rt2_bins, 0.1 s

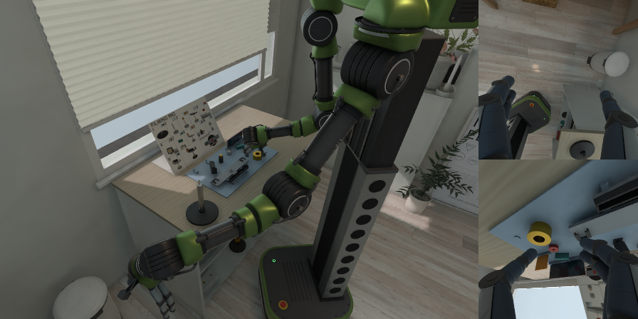R 268 -400 893, 12 -50 -86, 93 37 -8, 65, tips 0 -42 145, 12 41 146, -12 40 147. L 671 437 1020, 9 3 -100, 79 -61 6, 126, tips 0 75 145, 12 -74 147, -12 -74 147. Base. Camera 465 862 1803, -7 -79 -60, -100 9 1

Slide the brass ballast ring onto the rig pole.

0 122 121 126 128 124 116 122 128 128 128 128 128 128 128 128 128 128 128 128 128 128 128 0 128 128 128 128 128 128 128 128 128 128 128 128
